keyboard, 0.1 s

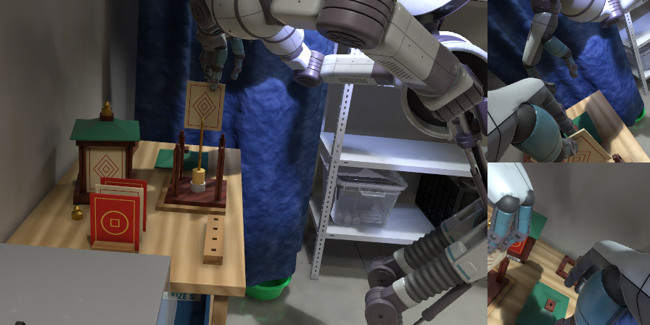R -41 279 1515, 0 100 0, -100 0 -2, 55, tips 21 20 153, 30 96 155, 6 96 155. L -57 281 1344, -1 100 7, 5 7 -100, 0, tips 21 -47 153, 29 -65 155, 6 -67 154. Base. Camera 1410, 4 35 93, 100 -10 0

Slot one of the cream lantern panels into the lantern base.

L> f2
